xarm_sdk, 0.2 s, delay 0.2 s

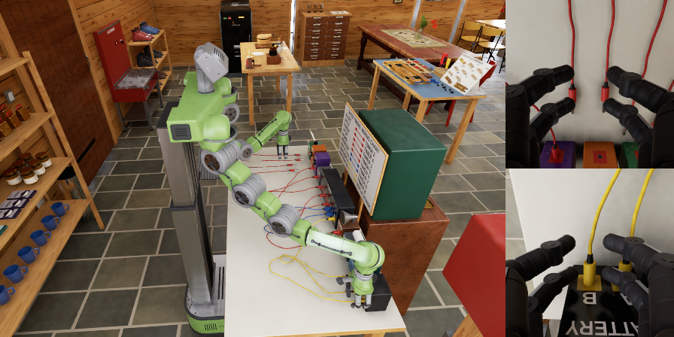R 559 -523 853, 0 0 -100, -6 100 0, 25, tips 18 -21 147, 18 21 146, -18 20 147, -18 -21 147. L 399 411 903, 0 0 -100, 0 100 0, 30, tips 18 23 147, 18 -23 147, -18 -23 147, -18 23 147. Base. Camera 170 -1158 1918, 2 82 -57, 100 -5 -3
right.set_servo_cartesian([558.8, -523.0, 853.3, -179.8, -0.1, -176.5])
right.set_gripper_position(172)
right.move_thumb(18.1, -20.7, 146.8)
right.move_index(18.4, 20.7, 146.5)
right.move_middle(-18.4, 20.4, 146.6)
right.move_ring(-18.4, -20.6, 146.7)
left.set_servo_cartesian([399.2, 411.1, 903.1, 179.9, -0.2, -179.9])
left.set_gripper_position(203)
left.move_thumb(18.4, 23.2, 146.8)
left.move_index(18.4, -22.9, 146.8)
left.move_middle(-18.4, -22.9, 146.8)
left.move_ring(-18.4, 22.9, 146.8)
base.move(0.0, 0.0, 0.0)

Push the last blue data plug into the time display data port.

right.set_servo_cartesian([524.5, -462.9, 886.5, -180.1, -0.3, -173.0])
right.set_gripper_position(171)
right.move_thumb(18.1, -20.7, 146.9)
right.move_index(18.4, 20.6, 146.5)
right.move_middle(-18.4, 20.3, 146.7)
right.move_ring(-18.4, -20.9, 146.5)
left.set_servo_cartesian([399.1, 411.0, 903.2, 180.0, -0.2, -179.9])
left.move_thumb(18.4, 22.8, 147.4)
left.move_index(18.4, -22.6, 146.9)
left.move_middle(-18.4, -22.6, 146.9)
left.move_ring(-18.4, 22.6, 146.9)
base.move(0.1, 0.0, 0.0)
